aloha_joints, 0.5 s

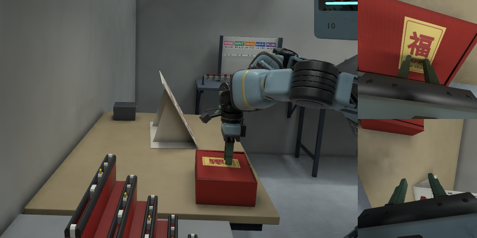R joints 144 58 -108 128 65 -64 -25, 535 -223 161, 60 12 -79, 77 17 62, 50. L joints 137 10 -111 82 108 -75 67, 541 14 86, 1 0 -100, -2 -100 0, 29. Torso joints 336. Base. Camera 700 1131 484, 0 -97 -24, -100 -1 4
[2.392, 0.168, -1.931, 1.436, 1.877, -1.301, 1.161, 0.27, 2.505, 1.016, -1.885, 2.230, 1.135, -1.123, -0.436, 0.45, 0.336, 0.000, 0.000, 0.000]

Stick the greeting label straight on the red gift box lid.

[2.402, 0.192, -1.936, 1.537, 1.864, -1.280, 1.232, 0.27, 2.501, 1.015, -1.887, 2.228, 1.132, -1.120, -0.436, 0.45, 0.338, 0.000, 0.000, 0.000]
